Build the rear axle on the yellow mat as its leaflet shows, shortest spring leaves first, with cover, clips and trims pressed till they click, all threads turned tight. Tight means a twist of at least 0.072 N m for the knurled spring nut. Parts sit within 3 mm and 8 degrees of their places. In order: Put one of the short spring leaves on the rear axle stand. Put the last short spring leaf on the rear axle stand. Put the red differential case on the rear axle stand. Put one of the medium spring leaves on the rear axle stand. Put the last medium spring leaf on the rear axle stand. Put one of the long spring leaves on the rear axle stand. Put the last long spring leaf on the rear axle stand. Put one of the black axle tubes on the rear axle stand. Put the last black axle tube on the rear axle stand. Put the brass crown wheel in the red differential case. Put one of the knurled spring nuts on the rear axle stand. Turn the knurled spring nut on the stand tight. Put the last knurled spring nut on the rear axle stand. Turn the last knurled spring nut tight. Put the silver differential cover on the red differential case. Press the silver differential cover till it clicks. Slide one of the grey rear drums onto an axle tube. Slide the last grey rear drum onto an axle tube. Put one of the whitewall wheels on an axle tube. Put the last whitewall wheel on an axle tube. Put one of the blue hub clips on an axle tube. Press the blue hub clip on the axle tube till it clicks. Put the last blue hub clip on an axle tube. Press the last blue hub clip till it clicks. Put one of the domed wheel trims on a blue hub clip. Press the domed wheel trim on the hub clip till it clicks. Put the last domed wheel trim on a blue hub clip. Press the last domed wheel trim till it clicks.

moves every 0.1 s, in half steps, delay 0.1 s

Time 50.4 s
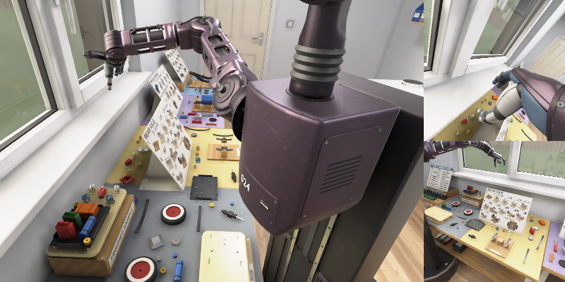C529 R410569474475596515470478593066t513500605i520579605m505579605r492534555l482533550e497526448

R500550497e497548500
R500548497e497548500
R500546497e497548500
R500542497e498546501
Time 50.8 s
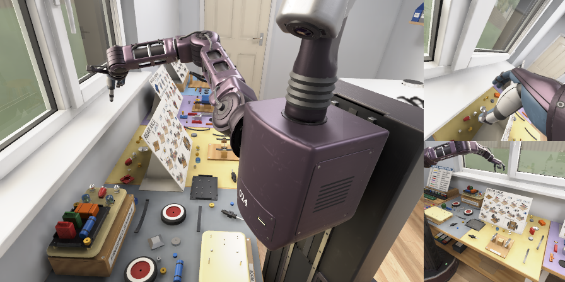C529 R410580474475596515470478593066t513500605i520579605m505579605r492534555l482533550e497535448

R502538499e498542501
R502526499e500536500
Re499524498
R502500496
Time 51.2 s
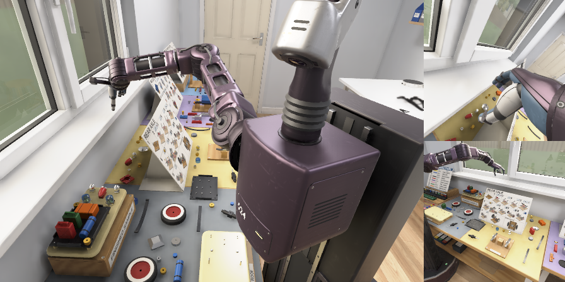C529 R410587474475596515470478593066t513500605i520579605m505579605r492534555l482533550e497543448

hold
hold
hold
R502524487497504503500
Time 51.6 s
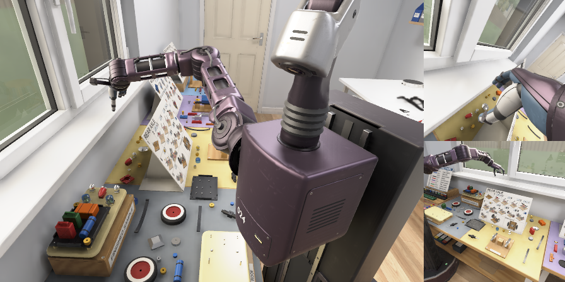C529 R410586474475596515470478593066t513500605i520579605m505579605r492534555l482533550e497542448

R509550476494508505500
R511580467492512507500
R510602460491516508500
R507616457489518509500
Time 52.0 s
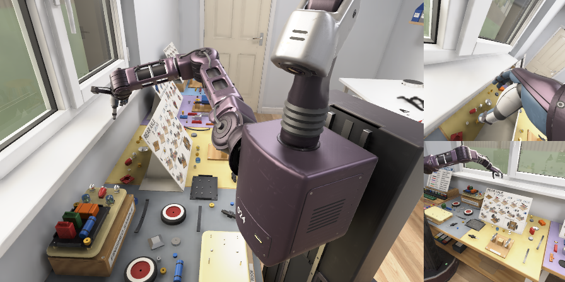C529 R412599469472595512478481596066t513500605i520579605m505579605r492534555l482533550e495546449

R504620459489516509500
R503624463491516511500
R504622468492516509500
R506624471492518509500
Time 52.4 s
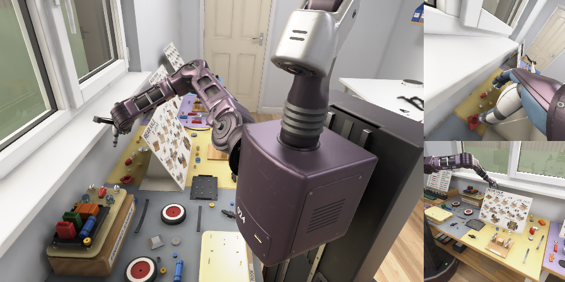C529 R412625461466594509491487599066t513500605i520579605m505579605r492534555l482533550e487558448

R512622477494518508500
R516610491493520504500
R516590510490524498500
R515572529489528491500
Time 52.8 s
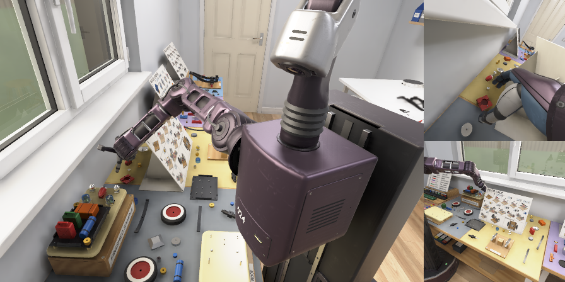C529 R415650458464593509505492600066t513500605i520579605m505579605r492534555l482533550e480571445

R510554545489526488500
R505536549488524486500
R501522544489518488500
R500508527496510493500
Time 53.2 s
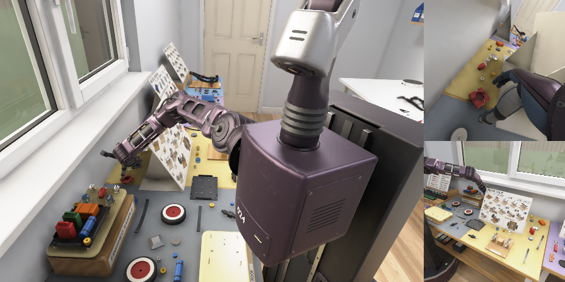C529 R417660467473596507523500597066t513500605i520579605m505579605r492534555l482533550e477578442

R499500508500504497500
R502498499
hold
R502496499503498500500
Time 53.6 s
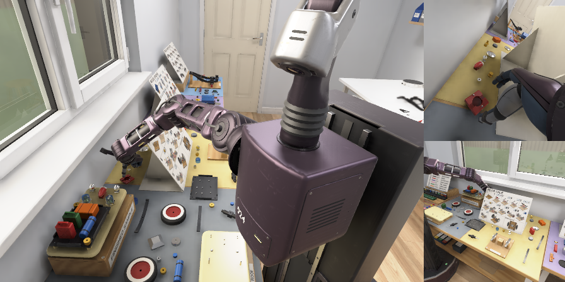C529 R417661469476597507526500597066t513500605i520579605m505579605r492534555l482533550e476579441

R500484494513494502500
R501470492528490505500
R499462487544482504500
R498460486552476502500
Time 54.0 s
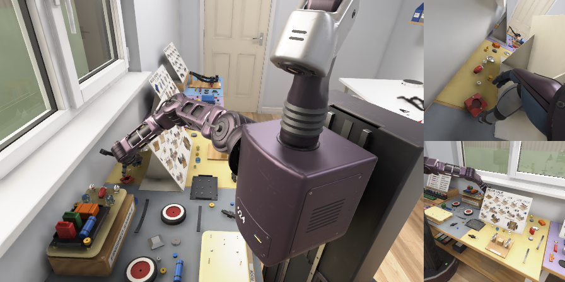C529 R416657469473595519521487597066t513500605i520579605m505579605r492534555l482533550e477578442

R497472487543478500500
R498486491524486497500
R499494496513492497500
R499494496513492497500
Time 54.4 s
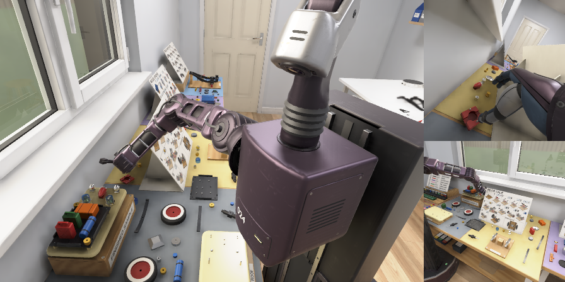C529 R416652468470588538508463592066t513500605i520579605m505579605r492534555l482533550e477579442

R499496493512490495500e490498495
R501496492512490495500e482488492
R499494496512492495500e477482488
R502496496512492495500e474482485
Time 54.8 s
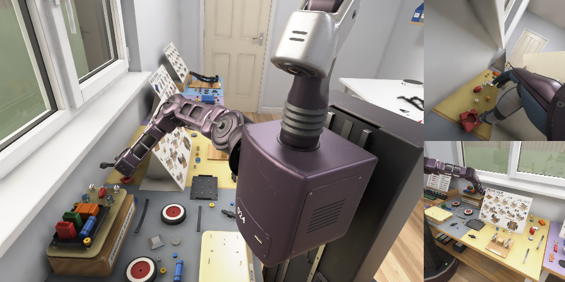C529 R415651467470585543500455589066t513500605i520579605m505579605r492534555l482533550e474577440

R502494499512492495500e478480487
R497492500511484482500
R491494502510472462500
R491504508496466450500
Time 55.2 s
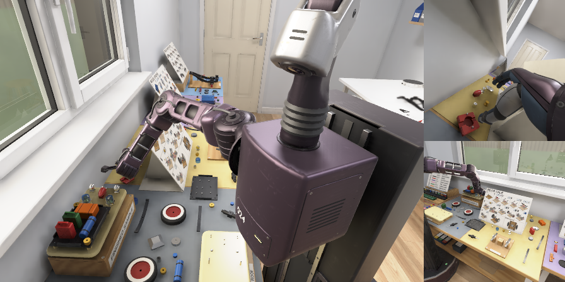C529 R415650467474584547486448584066t513500605i520579605m505579605r492534555l482533550e472574440

R488516513478468447500
R488528516464474449500
R488538516458478455500
R488536513460482463500
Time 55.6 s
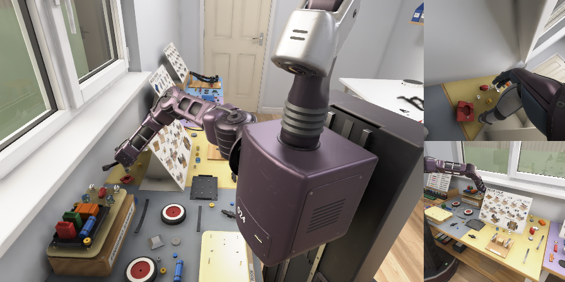C529 R413655470500596528453475585066t513500605i520579605m505579605r492534555l482533550e474573441

R491530508470488475500
R495518504483494486500
R498506501
hold
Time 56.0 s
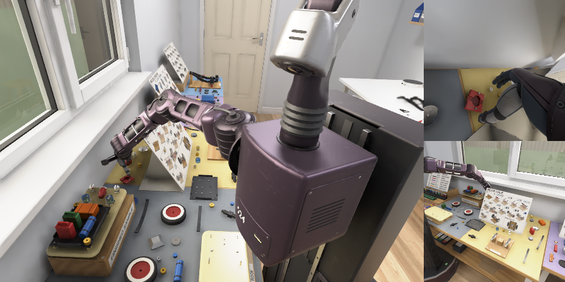C529 R411661471514599509445500583066t513500605i520579605m505579605r492534555l482533550e471574438

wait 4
R503498497
hold
hold
R502500499
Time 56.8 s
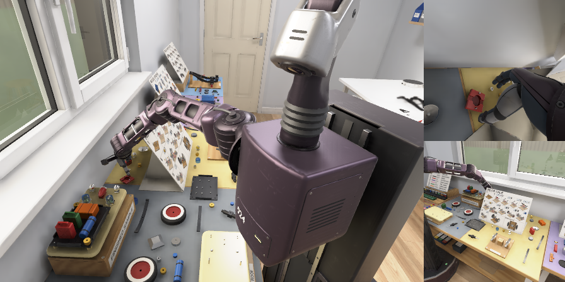C529 R411661471514599509445500583066t513500605i520579605m505579605r492534555l482533550e471574439

R502520499
R502540499498498501500
R502546499
R502540499
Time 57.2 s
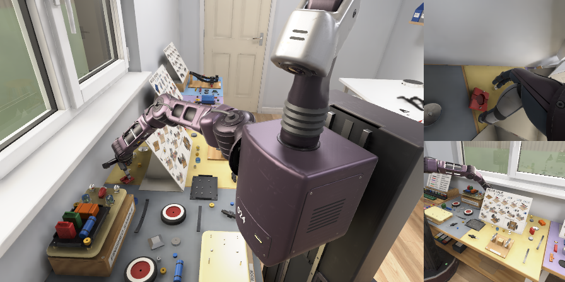C529 R411668471514599509444500583066t513500605i520579605m505579605r492534555l482533550e468578435

R502536499
R502530499
R500518497
hold
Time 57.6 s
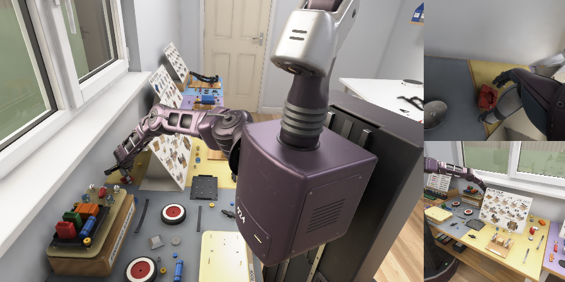C529 R411675471514599509444500583066t513500605i520579605m505579605r492534555l482533550e465584432

hold
R503498497t500505500i500493501m500493501
Rt500511500i500487501m500487501
Rt500511500i500488500
Rt500509500i500492500m500495500
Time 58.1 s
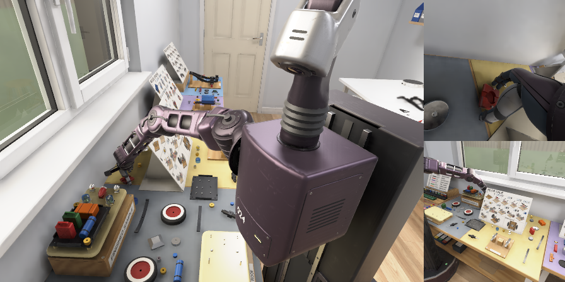C529 R411675471513599509444500583050t513507605i520570606m505570606r492534555l482533550e465584432

Rt500499500i500500499
Rt500506500i500498500m500495499r500500499
Rt501514498i499494499m500491498r500500497l501500498
Rt501521497i499490499m500489497
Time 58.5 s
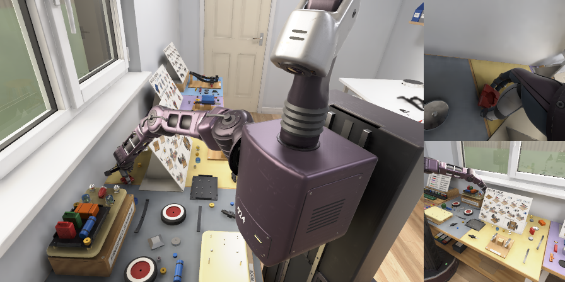C529 R411675471513599509444500583045t513509605i520566605m505568606r492534555l482533550e465584432

Rm500489497
Rt500521496i499488498m500486497r500500498l500500498
Rt500522496r500500498
Ri499489498r500500498l500500498
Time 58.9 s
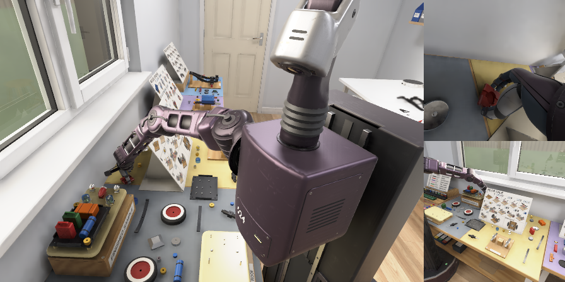C529 R411675471513599509444500583042t513511605i520564605m505566605r492534552l482533547e465584432

Rr500500498l501501498
hold
R503492497t501521496i500491498m500488497r499500498l500500498
R502486499
R502480499t500520496r500501498l500500498
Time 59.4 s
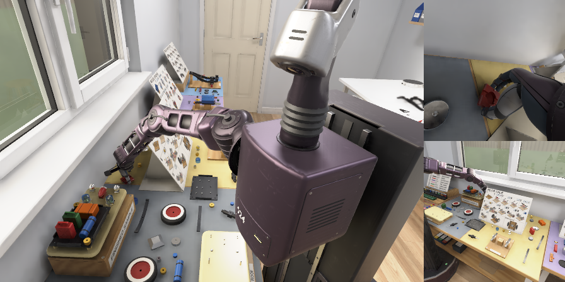C529 R411674471513599509444500583042t513511605i520564605m505566606r492533549l482533544e466583432

R503476497m500489497r500501499l500501499
R502470496
R502466499t501520497i499492499r500501499
R502464499
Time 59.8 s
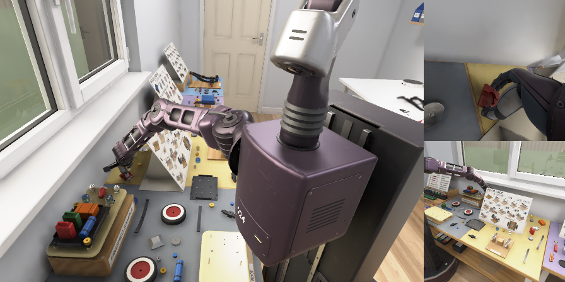C529 R411668471513599509444500583042t512510604i520563605m506566606r492535548l482534543e468579435

R503464497t501519497i499493499l500501499
R503476497t501518498m499490498r499501499
hold
Rt501517498
